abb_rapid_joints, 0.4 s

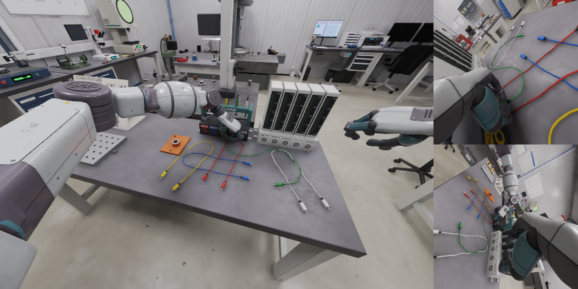R joints 63 71 -18 122 91 -60 -42, 655 -304 263, 53 2 -85, 26 95 18, 9, tips 24 37 133, 26 79 135, 8 54 93. L joints 116 35 -103 73 125 -52 -77, 852 113 24, 19 0 -98, 10 99 2, 0, tips 26 -45 132, 28 -72 135, 9 -56 77. Torso joints 440. Base. Camera 217 22 534, 73 20 -65, 26 -96 0
T_ROB_R: MoveAbsJ [63.4,70.6,-17.7,122.5,91.5,-60.2,-42.1], vmax, fine, tool0;
T_ROB_R: g_MoveTo 9.1;
T_ROB_R: Set_thumb [24.3,37.1,133.2];
T_ROB_R: Set_index [26.3,79.1,135.2];
T_ROB_R: Set_middle [8.5,54.1,93.3];
T_ROB_L: MoveAbsJ [115.6,35.3,-103.5,73.2,125.5,-51.9,-76.8], vmax, fine, tool0;
T_ROB_L: g_MoveTo 0.0;
T_ROB_L: Set_thumb [25.7,-44.9,132.4];
T_ROB_L: Set_index [27.6,-71.7,134.9];
T_ROB_L: Set_middle [8.7,-56.4,76.9];
Set_torso [440.0];
Set_base [0.0,0.0,0.0];

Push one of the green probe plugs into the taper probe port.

T_ROB_R: g_MoveTo 9.3;
T_ROB_R: Set_thumb [24.3,37.2,133.8];
T_ROB_R: Set_index [26.5,78.8,135.7];
T_ROB_R: Set_middle [8.3,53.9,92.9];
T_ROB_L: MoveAbsJ [115.4,35.2,-103.5,72.6,125.6,-51.6,-75.4], vmax, fine, tool0;
T_ROB_L: g_MoveTo 0.2;
T_ROB_L: Set_thumb [25.8,-53.9,128.4];
T_ROB_L: Set_index [29.3,-61.0,128.6];
T_ROB_L: Set_middle [8.7,-55.9,78.1];
